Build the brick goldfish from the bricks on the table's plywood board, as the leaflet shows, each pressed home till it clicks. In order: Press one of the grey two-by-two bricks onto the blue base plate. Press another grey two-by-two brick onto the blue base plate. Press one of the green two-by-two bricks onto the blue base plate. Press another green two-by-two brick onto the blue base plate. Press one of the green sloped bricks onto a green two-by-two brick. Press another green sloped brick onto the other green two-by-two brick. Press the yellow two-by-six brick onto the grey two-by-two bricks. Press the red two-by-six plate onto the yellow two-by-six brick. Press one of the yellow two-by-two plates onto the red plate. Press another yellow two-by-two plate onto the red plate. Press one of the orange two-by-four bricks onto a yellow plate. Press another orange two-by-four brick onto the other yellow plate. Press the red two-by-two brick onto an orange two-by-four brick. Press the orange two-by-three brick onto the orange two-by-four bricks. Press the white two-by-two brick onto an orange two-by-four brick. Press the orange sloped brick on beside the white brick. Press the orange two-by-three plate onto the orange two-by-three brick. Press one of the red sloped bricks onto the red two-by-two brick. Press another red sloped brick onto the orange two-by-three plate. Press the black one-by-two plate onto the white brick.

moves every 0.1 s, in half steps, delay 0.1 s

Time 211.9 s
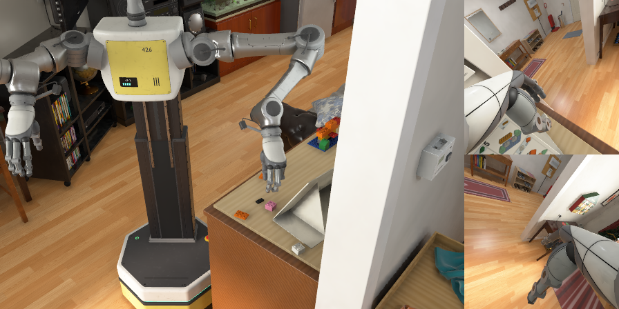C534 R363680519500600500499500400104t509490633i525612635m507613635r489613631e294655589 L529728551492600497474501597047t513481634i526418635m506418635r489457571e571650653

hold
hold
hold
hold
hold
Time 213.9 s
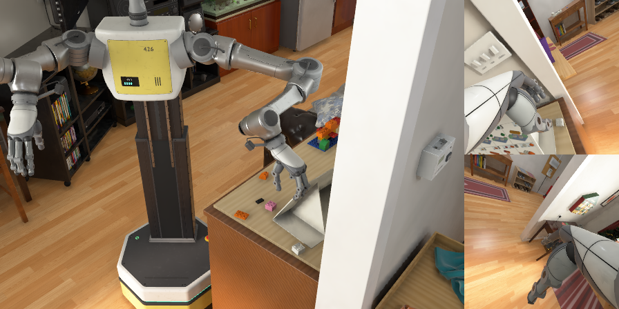C534 R365680519500600500499500400104t509490633i525612635m507613635r489613631e294655589 L543724534496600495416500554047t513481634i526418635m506417635r489457571e566671632

L528578468501438496500e447568423
L526584472502438498500
L524590481504440497500
L521592491504440497500
L517590506502440498500
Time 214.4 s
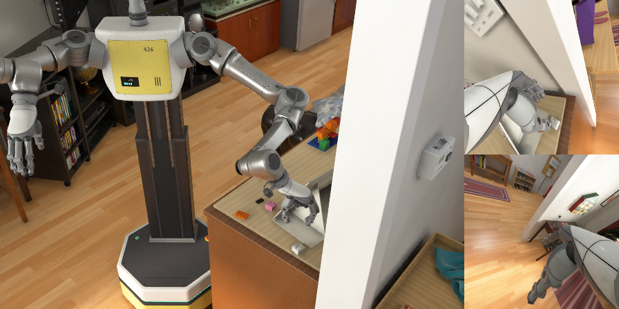C534 R364680519500600500499500400104t509490633i525612635m507613635r489613631e294655589 L552745525499600497400499500047t513481634i526418635m506417635r489457571e552690613

L511586523502440498500
L506574540502442498500
L499562553502448500500e469536492
L497550549502466500500
L497538535502482500500
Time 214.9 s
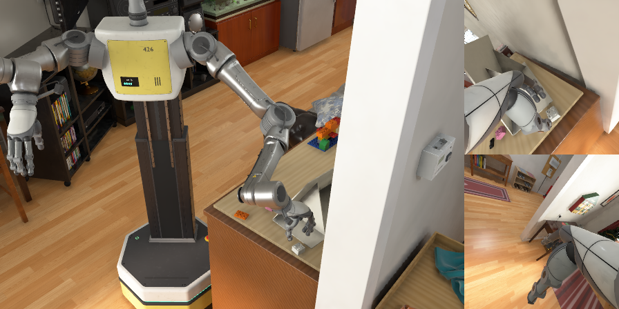C534 R364680519500600500499500400104t509490633i525612635m507613635r489613631e294655589 L555768533500600499416499445047t513481634i526418635m506417635r489457571e540703607

L497530521500492500500
L497520507
L498510502
L498504502
hold
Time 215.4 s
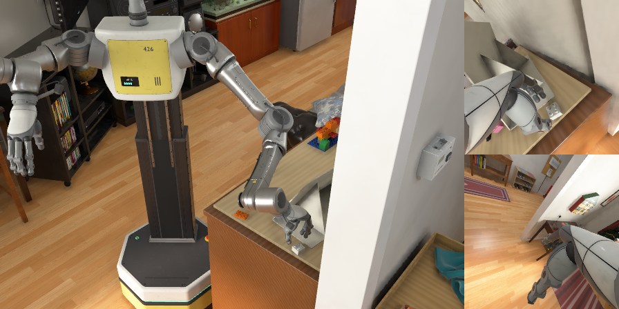C534 R364680519500600500499500400104t509490633i525612635m507613635r489613631e294655589 L554775536500600500419500441047t513481634i526418635m506417635r489457571e538707609

hold
hold
L502500502
L506506501502500500500
L508510501
L506514501
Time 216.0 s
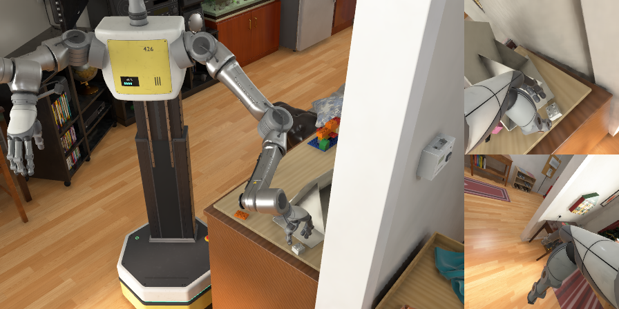C534 R364680519500600500499500400104t509490633i525612635m507613635r489613631e294655589 L555776536500600500419500441047t513481634i526418635m506417635r489457571e538707608

L502524502
L500530502t500499500i500502500m500501500
L500528502t501496500i500505500m500505500
L498522502i500505500
L499512504t501496500i500505500m500505500
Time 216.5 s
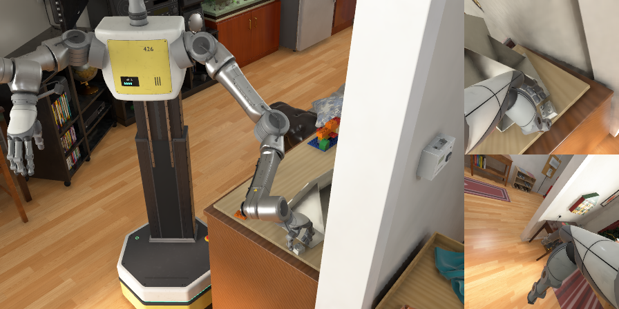C534 R364680519500600500499500400104t509490633i525612635m507613635r489613631e294655589 L556783536500600501419500441044t514479634i526420635m506419635r489457571e534710607

L498506502t501497500i500505500m500505500
Lt501497500i500505500m500505500
Lt501497500i500505500m500505500
Lt501497500i500505500m500505500
Lt500501500i500505500m500505500
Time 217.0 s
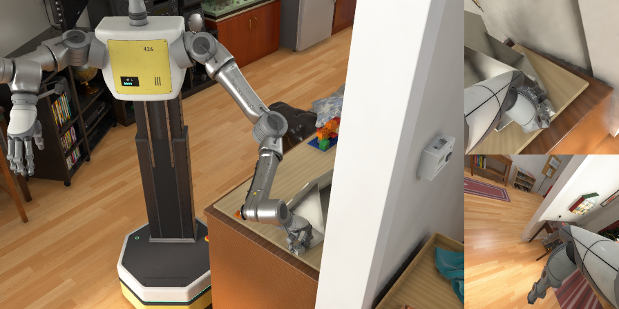C534 R364680519500600500499500400104t509490633i525612635m507613635r489613631e294655589 L556785536500600501419500441031t514475634i526427635m506427635r489457571e533710606

Lt500493499i499503499m500503499
L499492504t502479494i498508497m500507496r500500497
L498482502500502500500t504466488i498513495m500512494
L498466498500508500500t504465487i498516494m500515493r500500497
L497454494500514500500t503467488i498518494m499516493r500500497e520478501
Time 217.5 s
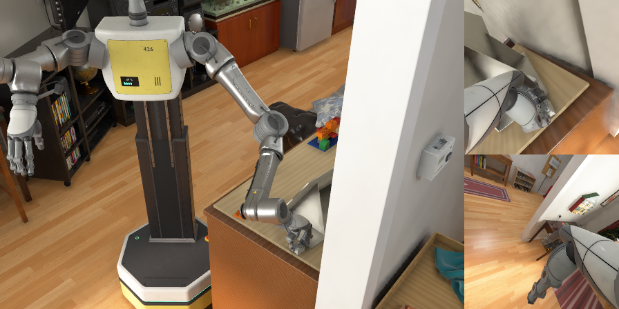C534 R364680519500600500499500400104t509490633i525612635m507613635r489613631e294655589 L556784536500600501419500441026t515472633i525430635m507429635r489457569e534710607

L496446482500524500500t503467488m499517493r500500497e520472497
L494440471500534500500t503467488r500500497e517468492
L491432465500544500500t503467488r500499497e522464495
L491426465500550500500t503467487r500499497e529458502
L492412475498554500500t503466487r500499497
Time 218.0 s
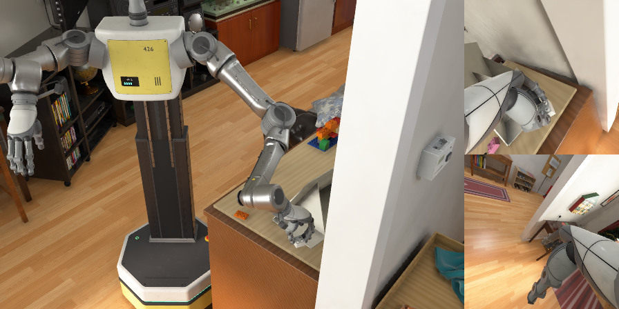C534 R364680519500600500499500400104t509490633i525612635m507613635r489613631e294655589 L555771531500600501408501461025t515472634i526431635m507430635r489456565e541702608

L494402489498556502500t503466487
L498398502500556502500t503467487r500499498
L499394508500554500500t503467487e552432537
L498392514500552502500t503467488r500498499e550424541
L499392520500552502500t503467488e547422548
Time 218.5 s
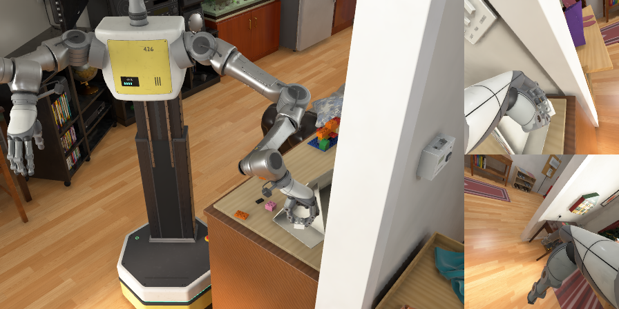C534 R365680519500600500499500400104t509490633i525612635m507613635r489613631e294655589 L554744526501600500401501517025t515472633i526430635m508430635r489455561e555686616

L500394528500550502500t503467488e544418556
L501402532500546502500t503467487
L501418534500538502500t503467487
L498436531500528502500t503467488
L499456524500516502500t503467488
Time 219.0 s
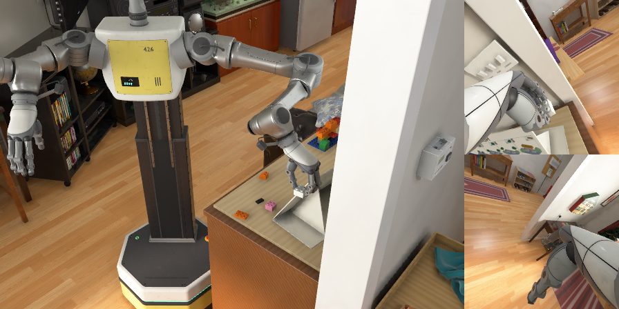C534 R365680519500600500499500400104t509490633i525612635m507613635r489613631e294655589 L554717533501600500418501557025t515472633i526430635m508430635r489453560e566665632

L498472516t503467488
L499486510t503467487
L499494504t503467487
Lt503467488
Lt504467488
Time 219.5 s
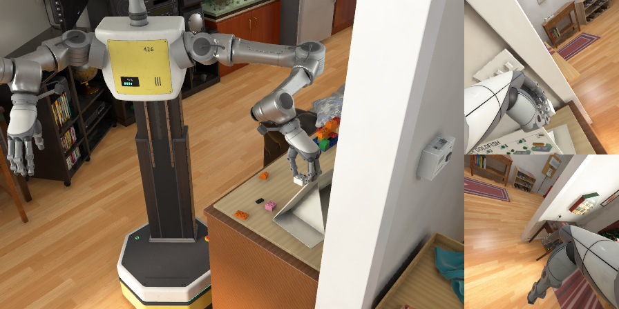C534 R365680519500600500499500400104t509490633i525612635m507613635r489613631e294655589 L554711537500600500422500563025t515472633i526430635m508430635r489453560e568658637

Lt504467488
Lt504467487 B496503507
Lt504467487 B489507519
Lt504467488 B481512533
Lt504467488 B474517546
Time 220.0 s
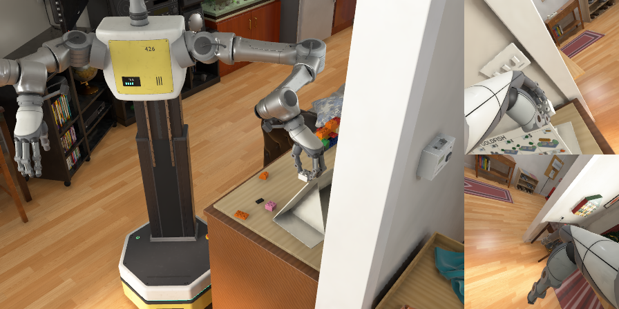C534 R372681519500600501503501400104t509490633i525612635m507613635r489613631e298655588 L560711544501600501420500560025t515472633i526430635m508430635r489453560e571658643

Lt504467488 B467520556
Lt504467487 B462523564
Lt504467487 B459525571
Lt504467487 B457525574
Lt504467488 B456525574
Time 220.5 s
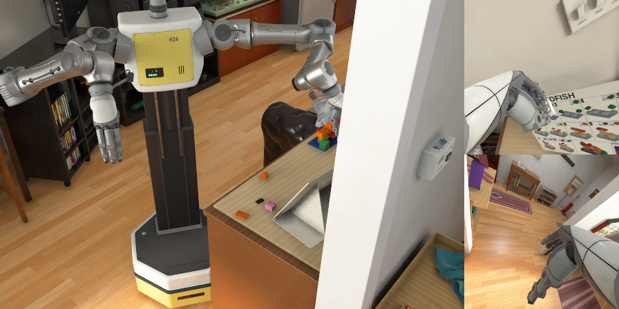C534 R418680533500600500523500403104t509490633i525612635m507613635r489613631e332655583 L597711596500600500409500542025t515472633i526430635m508430635r489453560e586658697

Lt504467488 B458525571
Lt504467488i497517494 B461523567
Lt504467487 B466521559
Lt504467487 B472518549
Lt504467488 B479513537
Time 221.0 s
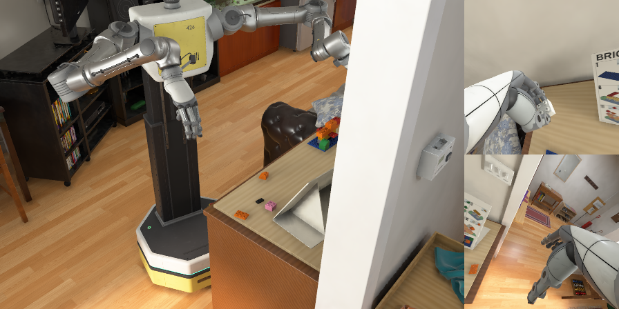C534 R471679564500600500549500413104t509490633i525612635m507613635r489613631e372655587 L626711673500600500401500516025t515472633i525430635m507430635r489453560e589658762

Lt504467488 B487508524
Lt504467488
Lt504467487
Lt504467487
Lt504467488
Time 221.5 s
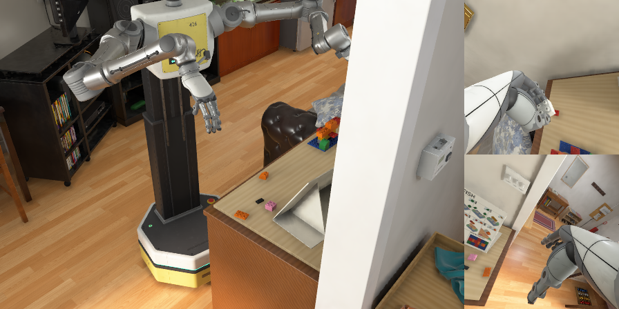C534 R481680570500600500554500416104t509490633i525612635m507613635r489613631e383656590 L629711689500600500401500510025t515472633i525430635m507430635r489453560e586659780

Lt504467488
Lt504467488
Lt504467487
Lt504467487
Lt504467488
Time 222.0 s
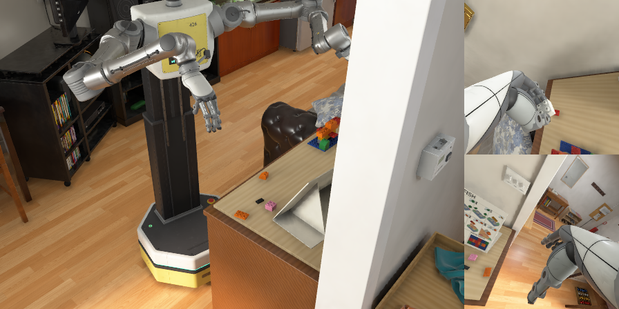C534 R481680571500600500554500416104t509490633i525612635m507613635r489613631e383655590 L629711690500600500401500510025t515472633i525430635m507430635r489453560e586658781

Lt504467488
L496498503t504467488
L493502506500502500500t504467488
L488508507500506500500t504467488
L481520511500512500500t504467488
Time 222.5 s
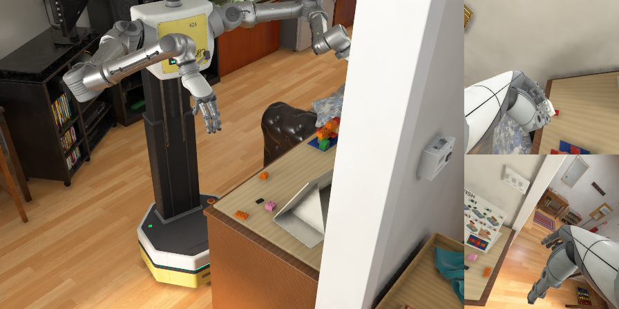C534 R481680571500600500554500416104t509490633i525612635m507613635r489613631e383655590 L629712689500600500401500511025t515472634i525430635m507430635r489453560e586658781

L474532517500518500500t504467488
L466544521500526500500t504467488
L457556526498532499500t504467488
L447570533498538499500t504467488
L441578536499542502500t504467488
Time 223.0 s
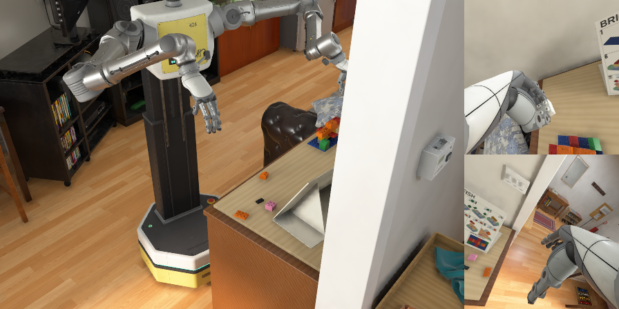C534 R481680570500600500554500416104t509490633i525612635m507613635r489613631e383655590 L620724694501600500406501534025t515472634i525430635m507430635r489453560e583655789

L437584539499546502500t504467488
L437590539499546502500t504467488
L444592534499536502500t504467488
L459588525499524502500t504467488
L476576513499514502500t504467488i498516495
